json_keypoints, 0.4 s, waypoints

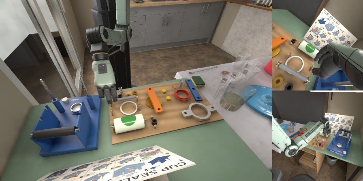R 457 -360 907, 0 -1 -100, 89 -45 0, 27, tips 19 34 148, 31 80 150, 8 79 150, -13 49 80. Camera 851 -519 1328, -57 44 -69, 62 79 -1
{"arm": {"points": [457.0, -359.2, 1026.7, 436.0, -349.4, 906.7, 477.8, -370.5, 906.8], "thumb": [19.5, 33.5, 148.2], "index": [30.7, 79.5, 149.5], "middle": [8.5, 79.3, 150.0], "ring": [-13.4, 48.5, 80.0]}}

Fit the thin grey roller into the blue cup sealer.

{"arm": {"points": [441.5, -292.9, 988.3, 420.2, -282.6, 868.3, 463.1, -302.9, 868.4], "thumb": [19.6, 33.4, 148.2], "index": [30.7, 79.6, 149.5], "middle": [8.4, 79.2, 150.0], "ring": [-13.4, 48.6, 80.0]}}
